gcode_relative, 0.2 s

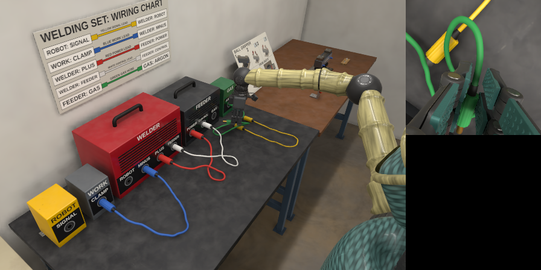R 830 -537 86, 5 4 -100, -53 85 1, 16. Base. Camera 147 524 932, 52 -61 -60, -76 -64 0

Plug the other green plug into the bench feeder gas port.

G91 G1 X16.5 Y0.1 Z-2.5 A-0.3 B-0.2 C-13.5 S0.0
